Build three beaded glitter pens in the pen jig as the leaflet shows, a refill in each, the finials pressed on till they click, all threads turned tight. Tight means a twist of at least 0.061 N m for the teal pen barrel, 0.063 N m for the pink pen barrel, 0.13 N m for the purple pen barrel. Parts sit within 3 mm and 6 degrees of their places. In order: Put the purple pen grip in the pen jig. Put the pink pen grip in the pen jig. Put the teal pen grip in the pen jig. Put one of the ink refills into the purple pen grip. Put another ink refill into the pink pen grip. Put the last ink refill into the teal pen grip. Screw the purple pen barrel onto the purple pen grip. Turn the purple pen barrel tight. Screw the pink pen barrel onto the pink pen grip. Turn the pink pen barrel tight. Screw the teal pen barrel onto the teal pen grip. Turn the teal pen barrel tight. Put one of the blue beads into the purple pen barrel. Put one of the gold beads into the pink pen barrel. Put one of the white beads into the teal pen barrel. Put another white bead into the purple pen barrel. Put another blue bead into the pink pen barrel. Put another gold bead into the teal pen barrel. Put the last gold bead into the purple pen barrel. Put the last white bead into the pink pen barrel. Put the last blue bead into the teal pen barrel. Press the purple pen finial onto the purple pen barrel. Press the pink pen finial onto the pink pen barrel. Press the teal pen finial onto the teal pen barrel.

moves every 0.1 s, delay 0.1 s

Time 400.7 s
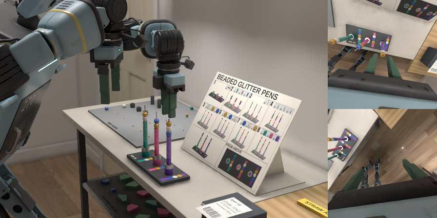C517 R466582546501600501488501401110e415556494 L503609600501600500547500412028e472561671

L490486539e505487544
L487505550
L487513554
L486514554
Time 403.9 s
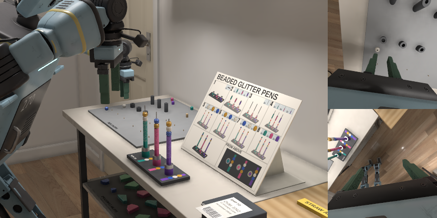C517 R466582546501600501488501401110e415555494 L456650776500600500547500412028e381582773

L498508507
hold
L500500500
hold
L500504499
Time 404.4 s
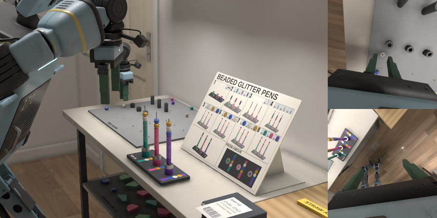C517 R466582546501600501488501401110e415555494 L456653777500600500547500412028e380582773

L500513499
L500518499
L501517499
L501512500
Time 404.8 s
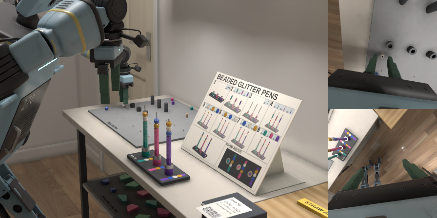C517 R466582546501600500488501401110e415555494 L456658777500600500547500412028e382582773

L500506500
L500502500
hold
L500500500
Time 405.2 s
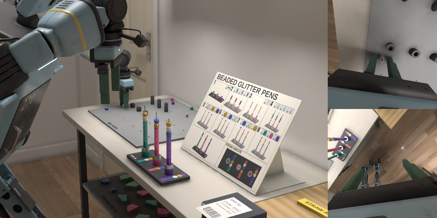C517 R466582546501600500488501401110e415555494 L456660777500600500547500412028e383581773

L500500500500500500484
hold
hold
hold
L500499500
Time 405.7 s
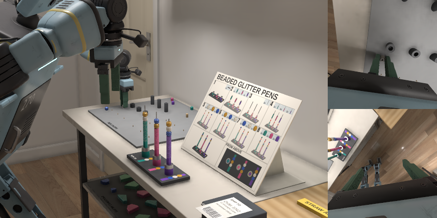C517 R466582546501600500488501401110e415555494 L456660777500600500547500412015e383581773

L500489500
L500478497
L503475481e496502499
L508477463e504503501
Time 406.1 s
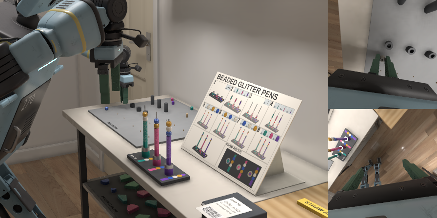C517 R466582546501600500488501401110e415556494 L456653774500600500547500412015e381581773

L512480451e513501500
L514482447e519497502
L512485446e523499502
L513483447
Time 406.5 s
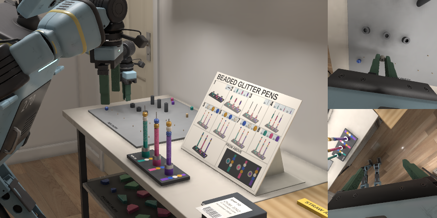C517 R466582546501600500488501401110e415556494 L462645752500600501547501412015e389581774

L512484447
L512484446
L512484447
L512484447
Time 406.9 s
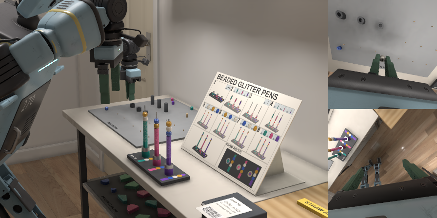C517 R466582546501600500488501401110e415556494 L467638729500600501547501412015e404579773

L513483447
L513483446
L512484446e552490481
L512484446e551486477
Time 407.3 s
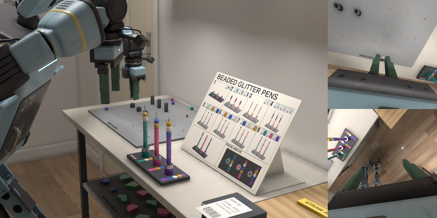C517 R466582546501600500488501401110e415556494 L472631707500600501547501412015e426576767

L513483447499500500500e549484473
L512484447
L512483447
L512483447
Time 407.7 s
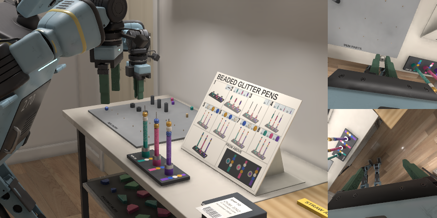C517 R466582546501600500488501401110e415556494 L478624684500600500547501412015e447570754

L513483447
L512484446e536486455
L512484446e531484453
L512483447e527486452
